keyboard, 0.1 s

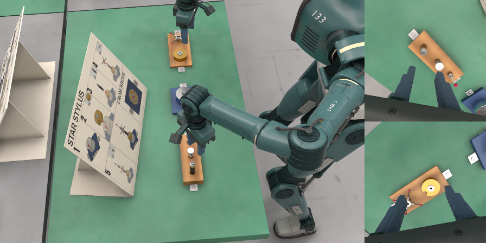R -9 1183 1253, 1 100 0, -29 0 -96, 66. L 11 1173 780, 1 100 0, -61 0 79, 34. Base. Camera 1310, -2 80 59, 100 2 0

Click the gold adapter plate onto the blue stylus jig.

R> a9 f17 s1 e2 L> a3 f6 s5 q7
